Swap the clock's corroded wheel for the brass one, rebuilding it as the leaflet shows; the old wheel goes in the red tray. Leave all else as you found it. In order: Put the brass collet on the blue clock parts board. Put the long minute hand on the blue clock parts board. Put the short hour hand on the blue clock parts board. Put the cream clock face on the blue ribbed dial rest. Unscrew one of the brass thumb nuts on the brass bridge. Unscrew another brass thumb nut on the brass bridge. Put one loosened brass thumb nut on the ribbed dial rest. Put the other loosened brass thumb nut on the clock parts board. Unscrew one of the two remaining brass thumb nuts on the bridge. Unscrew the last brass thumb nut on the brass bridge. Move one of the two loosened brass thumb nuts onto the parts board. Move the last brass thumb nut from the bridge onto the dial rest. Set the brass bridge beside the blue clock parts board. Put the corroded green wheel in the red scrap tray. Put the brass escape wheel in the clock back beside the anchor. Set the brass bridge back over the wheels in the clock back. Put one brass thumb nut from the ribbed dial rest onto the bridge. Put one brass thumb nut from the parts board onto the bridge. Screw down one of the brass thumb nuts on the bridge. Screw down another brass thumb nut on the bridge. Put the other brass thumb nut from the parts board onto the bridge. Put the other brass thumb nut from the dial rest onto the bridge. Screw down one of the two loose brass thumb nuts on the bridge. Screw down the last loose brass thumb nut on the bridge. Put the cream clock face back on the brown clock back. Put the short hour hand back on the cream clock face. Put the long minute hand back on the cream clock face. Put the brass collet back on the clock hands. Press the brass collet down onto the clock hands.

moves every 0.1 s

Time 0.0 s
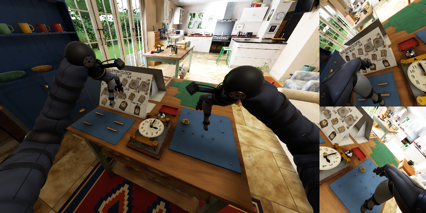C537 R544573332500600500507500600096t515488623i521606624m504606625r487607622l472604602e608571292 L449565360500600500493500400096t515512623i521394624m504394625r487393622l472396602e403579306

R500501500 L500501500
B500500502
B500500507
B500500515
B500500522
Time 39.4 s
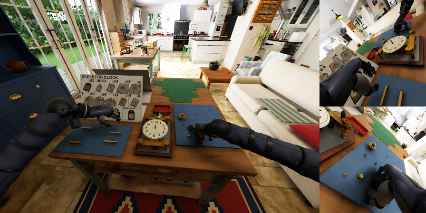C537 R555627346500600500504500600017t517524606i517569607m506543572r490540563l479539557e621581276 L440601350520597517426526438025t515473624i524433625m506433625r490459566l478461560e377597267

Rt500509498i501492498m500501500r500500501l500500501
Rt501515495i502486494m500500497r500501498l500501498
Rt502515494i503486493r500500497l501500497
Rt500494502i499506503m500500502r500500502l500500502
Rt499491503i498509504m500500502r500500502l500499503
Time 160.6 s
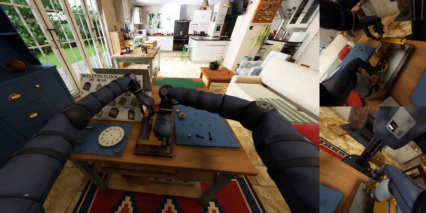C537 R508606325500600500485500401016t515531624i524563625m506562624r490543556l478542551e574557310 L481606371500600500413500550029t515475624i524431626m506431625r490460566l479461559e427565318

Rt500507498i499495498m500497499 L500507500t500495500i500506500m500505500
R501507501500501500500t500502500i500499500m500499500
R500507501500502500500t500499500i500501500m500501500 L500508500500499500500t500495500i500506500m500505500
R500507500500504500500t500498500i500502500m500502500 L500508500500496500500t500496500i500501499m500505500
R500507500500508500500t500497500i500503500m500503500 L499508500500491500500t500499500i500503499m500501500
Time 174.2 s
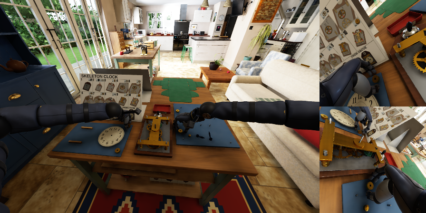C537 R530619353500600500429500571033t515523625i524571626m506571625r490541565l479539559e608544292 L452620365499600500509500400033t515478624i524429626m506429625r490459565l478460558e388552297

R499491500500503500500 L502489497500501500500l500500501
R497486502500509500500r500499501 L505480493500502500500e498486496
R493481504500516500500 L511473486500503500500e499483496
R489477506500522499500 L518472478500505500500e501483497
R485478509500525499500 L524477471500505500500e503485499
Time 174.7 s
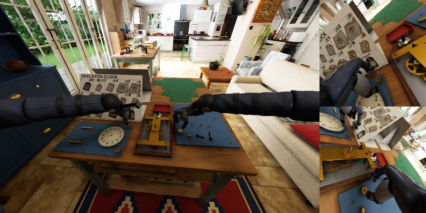C537 R528607355500600500446500584033t515523625i524571626m506571625r490540566l479539559e605536292 L456605359499600500504500400033t515478624i524429626m506429625r490459566l478460559e387546295

R480483512500525500500 L528487466500505500500e505488502
R476492514500524500500 L531497463500505500500e509491506
R472500517500523500500 L532504461499505500500e512492509
R471507518500522500500 L532508461499504500500
R473511517500520500500 L530511463499504500500
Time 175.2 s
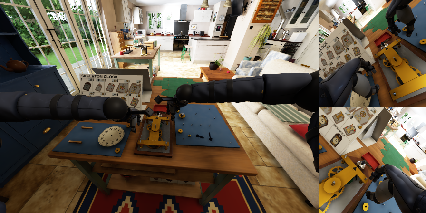C537 R515600363500600499487501599033t515523625i524571626m506571625r490540566l479539559e586530301 L472600339499600501495501400033t515478624i524429626m506429625r490459566l478460560e392540299

R477513514501517500500e461500513 L527513467500503500500
R483514511501513500500 L521514474500503500500
R489512507501509500500 L514513483
R495510503500505500500 L507511492499501500500
R498508501
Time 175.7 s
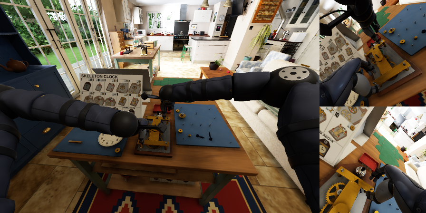C537 R507602368500600500509500600033t515523625i524571626m506571625r490540566l479539559e572531305 L482602327499600501491501400033t515478624i524429626m506429625r490459566l478460560e400540304

hold
hold
hold
R501515500 L500514499
R501522500 L499521499500500499500
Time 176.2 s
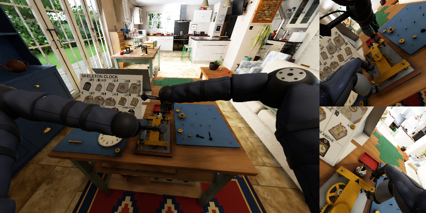C537 R507604368500600500509500600033t515523625i524571626m506571625r490540566l479539559e572531306 L482604327499600500491500400033t515478624i524429626m506429625r490459566l478460560e400541305

R501524500 L499524499e501508502
R500520500e500511504 L500521500
R500517499e503512503 L500517499
R501513500e504511502 L500513500
Re503506501
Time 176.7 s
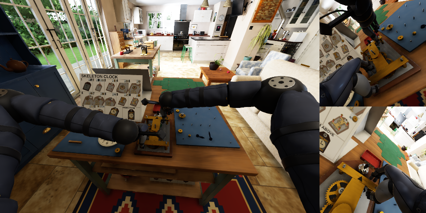C537 R507610368500600500509500600033t515523625i524571626m506571625r490540566l479539559e573537307 L482610327500600500491500400033t515478624i524429626m506429625r490459566l478460560e400544306

hold
hold
R500508500
hold
hold
Rt500505500i500494500m500497501 Lt500496500i500505499m500503500
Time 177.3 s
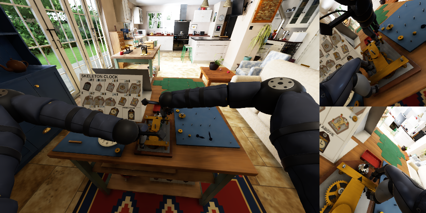C537 R507610368500600500509500600033t515523625i524571626m506571625r490540566l479539559e573538308 L482610327500600500491500400033t515477624i524429626m506429625r490459566l478460560e400544306

Rt500511500i500489500m500489501 Lt500489500i500511499m500511500
Rt500505500i500493500m500489500 Lt501495500i499503500m500502500
Rt500505499i499498499m500494499 Lt500499500i500499500m500501500
Rt501506498i499495498 Lt501495498i499503499m500503499
Rt501515496i499491498m500494497r500500497l500500498 Lt501486496i499508498m500508498r500500497l501500498
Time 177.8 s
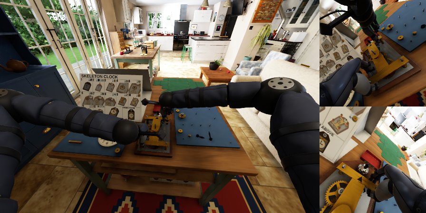C537 R507610368500600500509500600020t515529624i524564625m506564626r490540566l479539559e573538308 L482610327500600500491500400021t515471624i524435625m506435625r490459566l478460559e400544306

Rt502522493i498487497m499490495 Lt502479493i499511497m500511496
Rt502523492i498487496m499489495r500500497l501500497 Lt502479493i499511497r500500497l501500497
Rt502524491i498487495m499489495r500500497 Lm499510496r500500497
Rt503523492r500500497l501501498 Ll500500498
Ri498487496r500500497l500500498 Lr500500497l500500498
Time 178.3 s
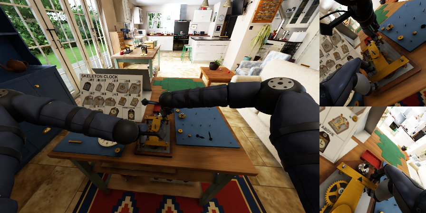C537 R507610368500600500509500600018t515530624i524563626m506564625r490540561l479540555e573538308 L482610327500600500491500400018t515470624i524436625m506436625r490460561l479460555e400544306

Rr500500497l500500498 Ll500500498
Lr500499497l500499498
R500506499t502523492r500501497l500501498
R500505499 L500506500r500499498l500499498
R500503499 L500504499
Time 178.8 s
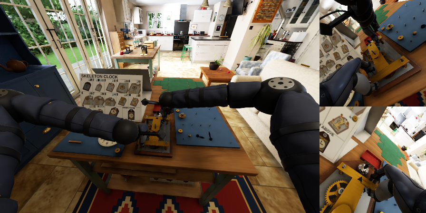C537 R507610368500600500509500600018t515530624i524563626m506564625r490540558l478540553e573538307 L482610327500600500491500400018t515470624i524436625m506436625r490459558l478459553e400544305

R500501500r500501499l500501498 L500502499
R500499499 L500499499r500499499l500499499
R500497499 L500497499
R500495499r500502499 L500496499
R500493499 L500494499r499499499
